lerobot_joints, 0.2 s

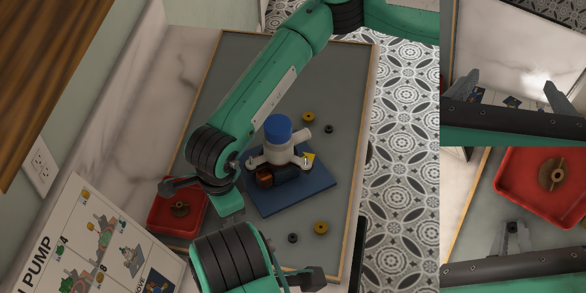R joints 87 25 -98 84 -92 80 27, 648 -102 26, -1 0 -100, 52 -85 0, 16. L joints 91 41 -77 103 -86 103 -117, 574 185 210, 0 0 -100, 0 100 0, 110. Torso joints 689. Base. Camera 495 464 980, 15 -60 -78, -99 -11 -10
{"right_j1.pos": 86.9, "right_j2.pos": 25.5, "right_j3.pos": -98.5, "right_j4.pos": 84.1, "right_j5.pos": -91.7, "right_j6.pos": 80.1, "right_j7.pos": 27.4, "right_grip.pos": 15, "left_j1.pos": 91.1, "left_j2.pos": 40.6, "left_j3.pos": -77.1, "left_j4.pos": 103.0, "left_j5.pos": -86.2, "left_j6.pos": 103.0, "left_j7.pos": -117.1, "left_grip.pos": 100, "t1.pos": 689.2, "forward.pos": 0.0, "left.pos": 0.0, "turn_left.pos": 0.0}

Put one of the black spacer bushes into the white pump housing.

{"right_j1.pos": 88.2, "right_j2.pos": 25.9, "right_j3.pos": -97.8, "right_j4.pos": 84.8, "right_j5.pos": -90.8, "right_j6.pos": 81.5, "right_j7.pos": 27.5, "right_grip.pos": 0, "left_j1.pos": 91.1, "left_j2.pos": 40.7, "left_j3.pos": -77.1, "left_j4.pos": 103.0, "left_j5.pos": -86.2, "left_j6.pos": 103.0, "left_j7.pos": -117.1, "left_grip.pos": 100, "t1.pos": 689.2, "forward.pos": -0.1, "left.pos": 0.0, "turn_left.pos": 0.0}
